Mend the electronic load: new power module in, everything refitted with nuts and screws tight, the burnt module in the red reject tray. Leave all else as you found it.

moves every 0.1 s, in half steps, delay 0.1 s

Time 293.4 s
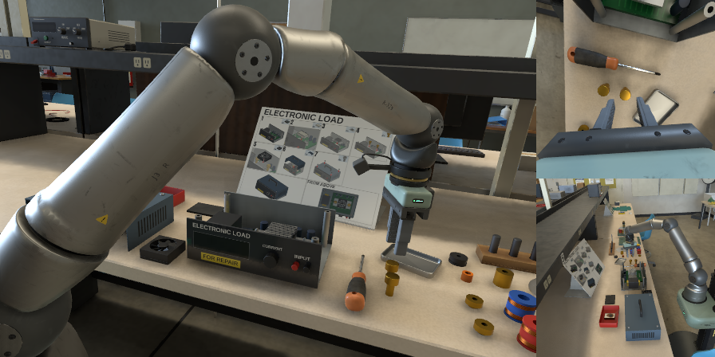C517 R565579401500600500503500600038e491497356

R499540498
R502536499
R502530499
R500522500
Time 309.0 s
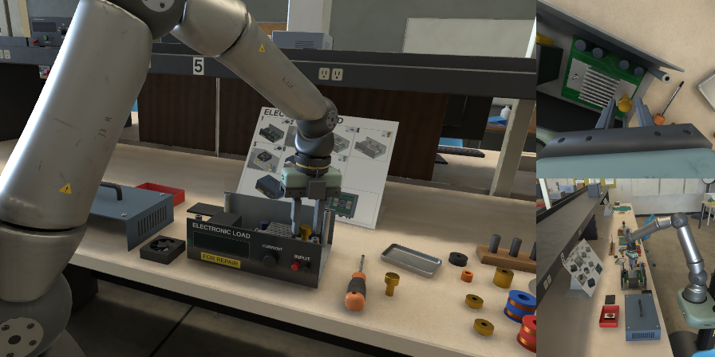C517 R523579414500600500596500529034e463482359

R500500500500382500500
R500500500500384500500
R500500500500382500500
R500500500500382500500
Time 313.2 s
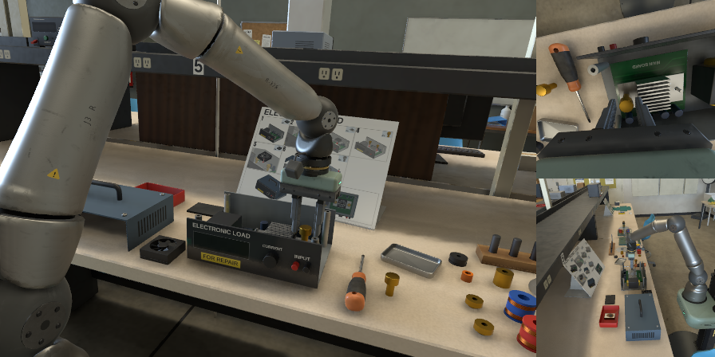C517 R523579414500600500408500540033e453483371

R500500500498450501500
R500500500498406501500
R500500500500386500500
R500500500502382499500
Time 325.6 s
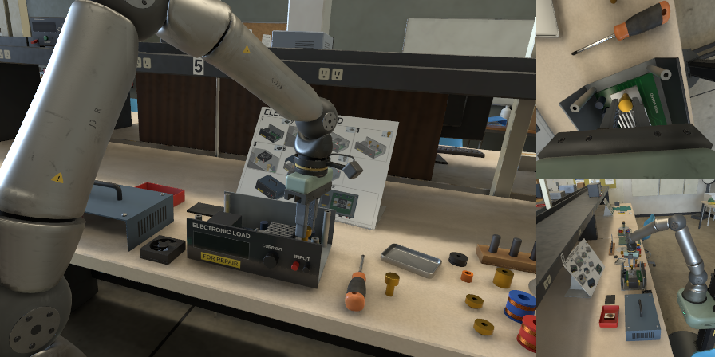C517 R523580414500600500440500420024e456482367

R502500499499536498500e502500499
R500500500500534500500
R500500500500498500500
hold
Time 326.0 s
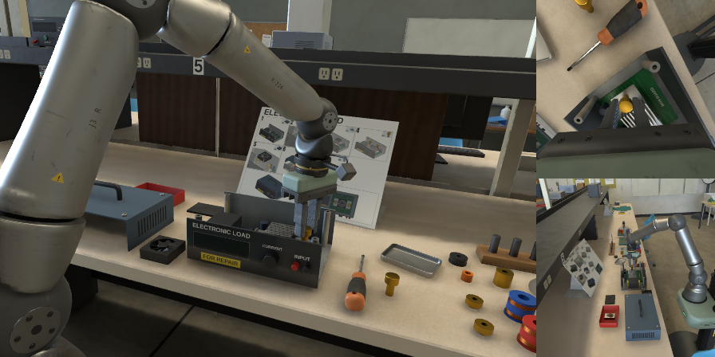C517 R523580414500600500424500435024e456482367

hold
hold
hold
R498500501500530500500
R498500501501558502500
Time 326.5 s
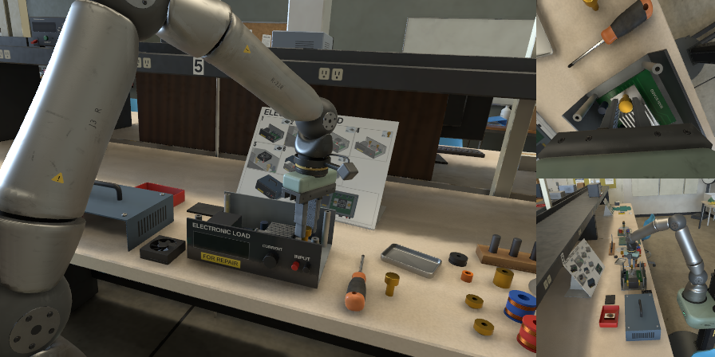C517 R523580414500600500426500433024e456482367

R498500501503562501500
R500500500500550500500
R500500500500528500500
R500500500500510500510
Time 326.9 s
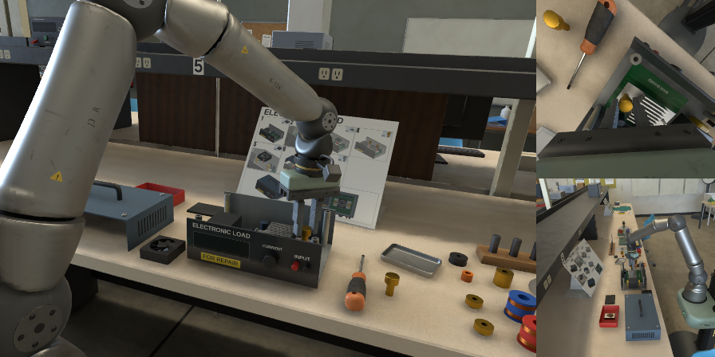C517 R523580414500600500406500466024e455483368

R500500500500504500509
hold
hold
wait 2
R500478500
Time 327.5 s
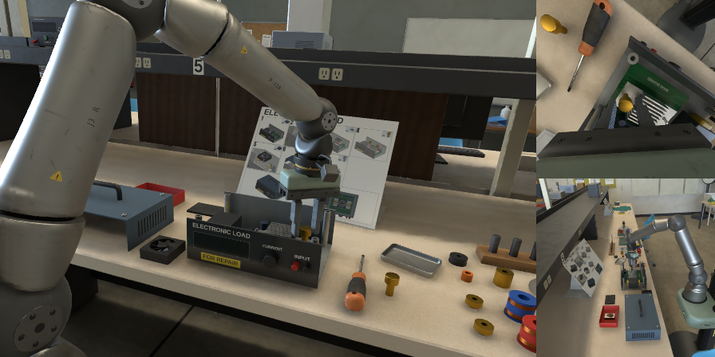C517 R523580414500600500405500469033e455483369

R503456498500496500505
R511448491500480500500
R522454486500460500500
R536472478500434500500
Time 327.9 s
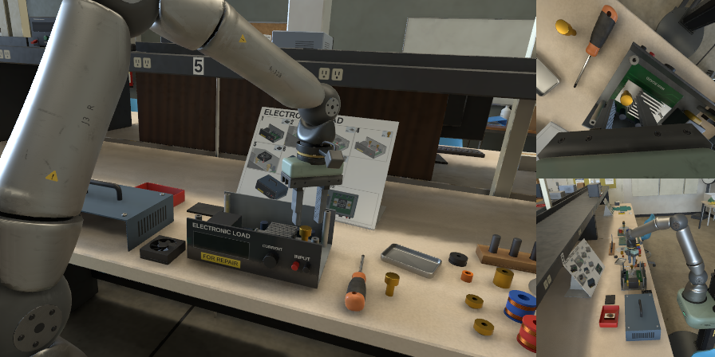C517 R524572413500600500407500462038e454481366

R548490471500414500500
R553500468500406500500
R550502467500406500500
R550500467500406500500
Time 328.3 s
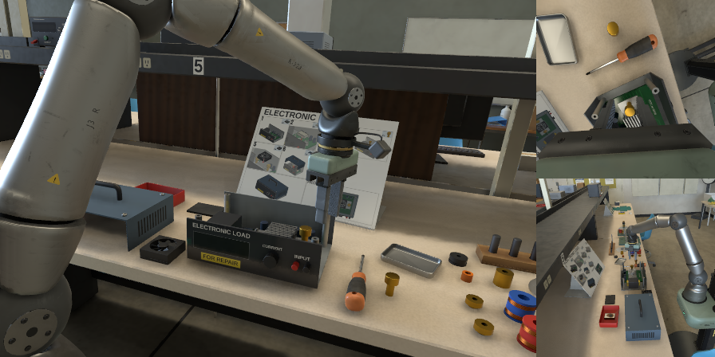C517 R534568407500600500444500417038e459482364

R552500466500404500500
R550502467499404498500
R551500469499406498500
R551500469500406500500
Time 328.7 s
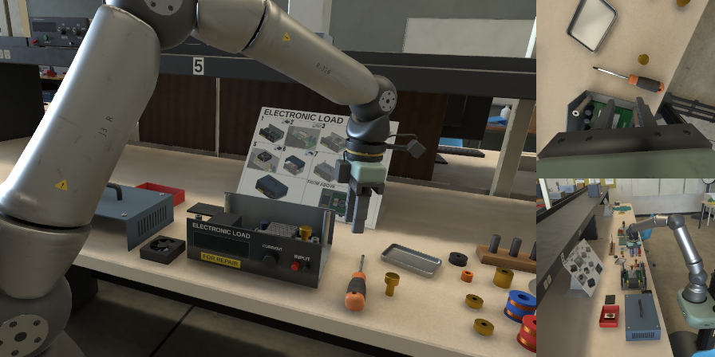C517 R545569400500600500513500401038e467484362

R552500466500406500500
R550502467500406500500
R548506471500410500500
R534526479500436500500
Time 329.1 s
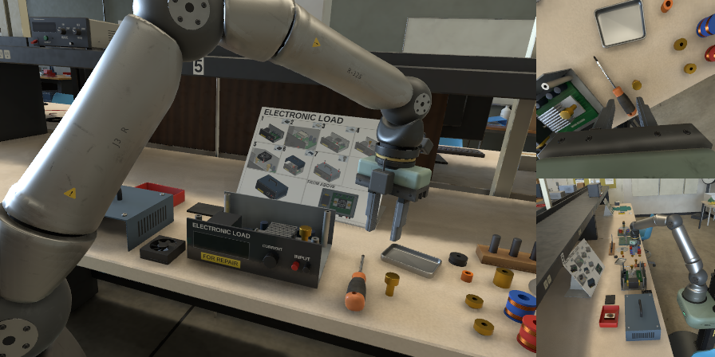C517 R556569393500600500575500434038e476488359

R518544488502464499500
R507546496502484499500
R503534498499496498500
R500518500
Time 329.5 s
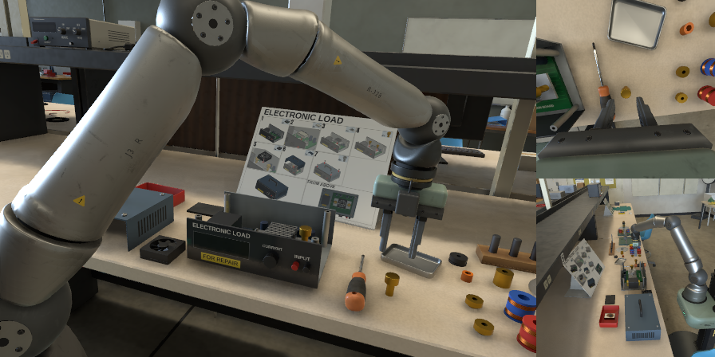C517 R561576390499600501593501462038e481491358

hold
hold
hold
R499516498
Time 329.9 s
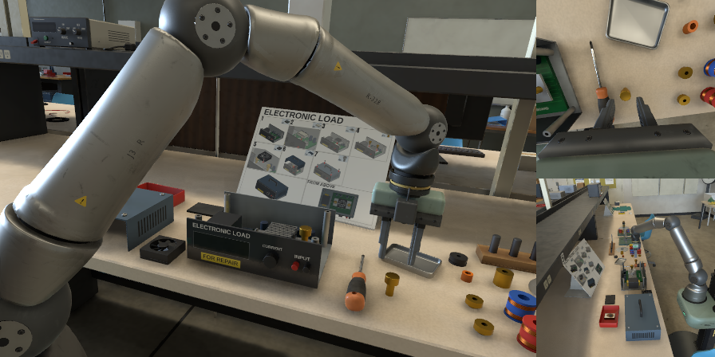C517 R561579390500600500592500462038e482491358

R499532498
R497540499
R498538501
R500532500
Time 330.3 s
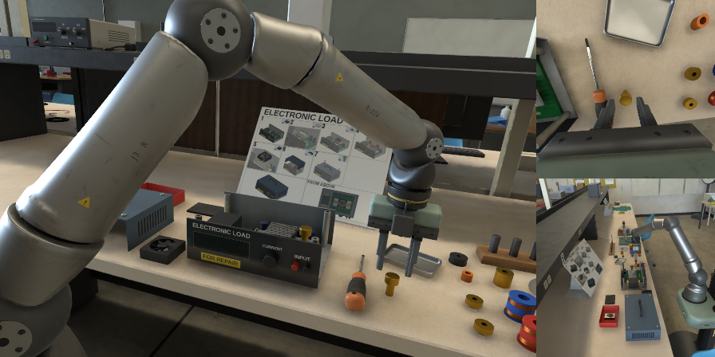C517 R561585390500600500592500462038e483492359

R500524500
R499514498
R500504500
hold
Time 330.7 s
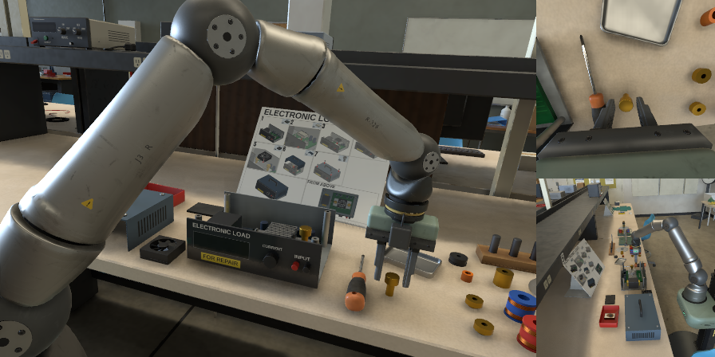C517 R561590390500600500592500462038e484493360

R500500500501500502462
hold
R500500500500500500500
hold
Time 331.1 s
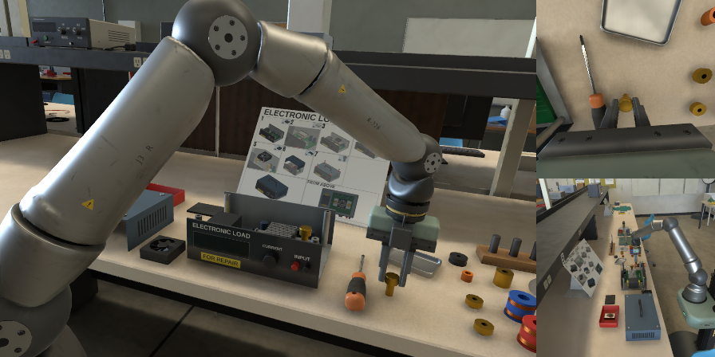C517 R561590390499600500592501462024e485494360

hold
hold
R500472500
R502442499
R502414499
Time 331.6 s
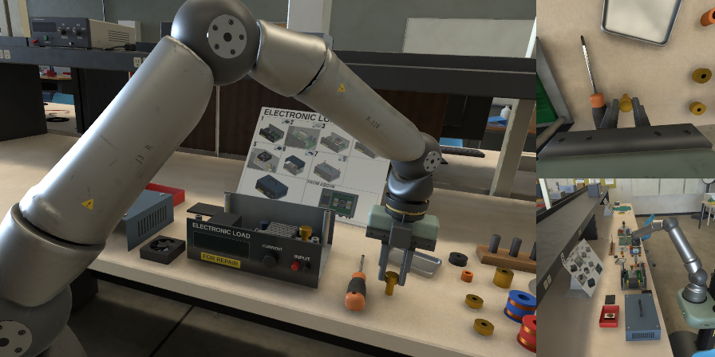C517 R561588390500600500592500462024e484493359

R498402501500498500500
R487404505500488500500
R473420513500470500500
R448454529500440500500
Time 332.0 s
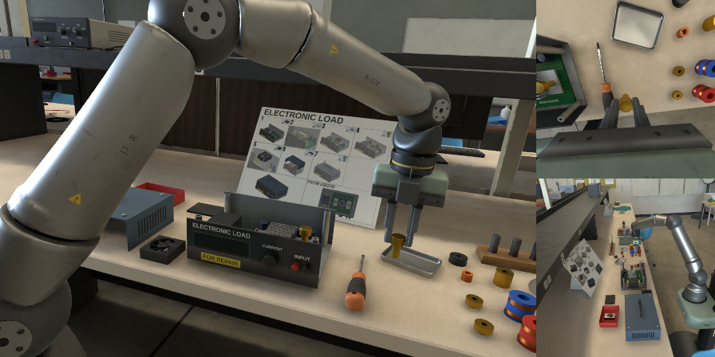C517 R560568390500600500594500466024e478488357

R422484541500414500500
R410496548500400500500
R406498550500396500500
R405500548500396500500
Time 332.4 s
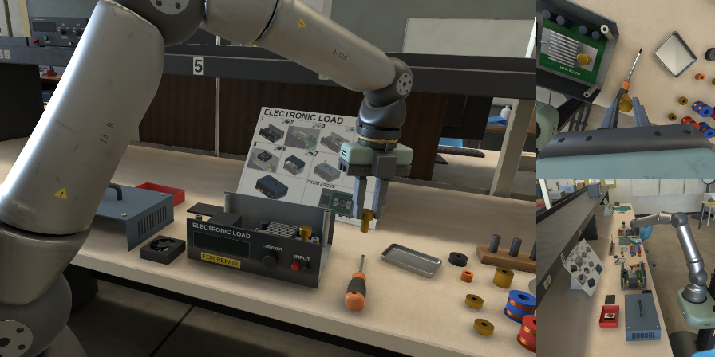C517 R545562398500600501597500524024e468483354

R407500547500398500500
R408500549500398500500
R408500549500396500500
R407498547500396500500
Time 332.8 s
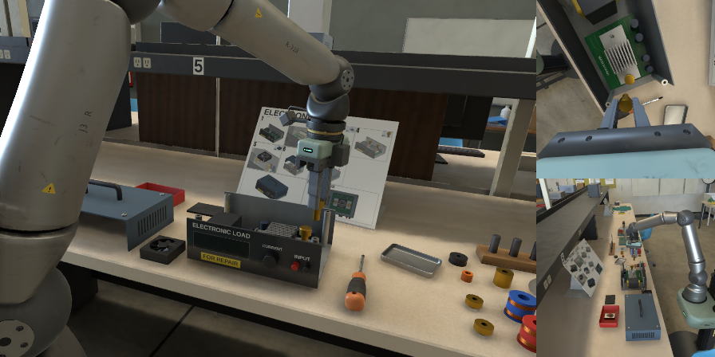C517 R524562409500600500551500586024e458479351

R409500546500398500500
R412506544500404500500
R426516539500418500500
R455534523501450502500
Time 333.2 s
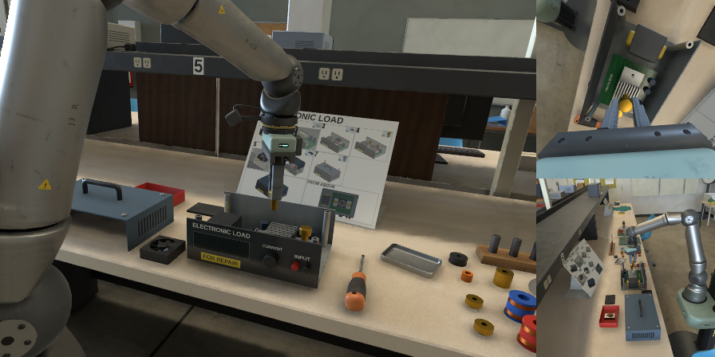C517 R504562419501600500477500597024e451477350

R486548508501482502500
R500540500500496500500
R500524500
R500516500
